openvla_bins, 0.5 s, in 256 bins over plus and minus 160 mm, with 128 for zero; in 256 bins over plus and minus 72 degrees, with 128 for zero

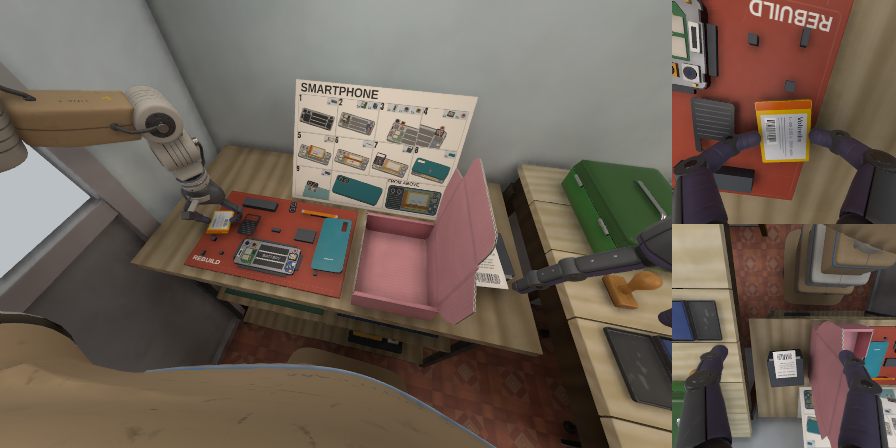R 290 85 267, 0 60 80, -97 -20 15, 126, tips 0 -74 146, 0 74 147. L -310 -5 656, 0 59 81, -100 0 0, 50, tips 0 34 132, 0 -32 131. Base. Camera 542, 0 -59 -80

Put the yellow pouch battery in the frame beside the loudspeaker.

128 128 128 128 128 128 255 128 128 128 128 128 128 129 126 125 128 128 128 69 128 124 126 128 131 127 128 128 128
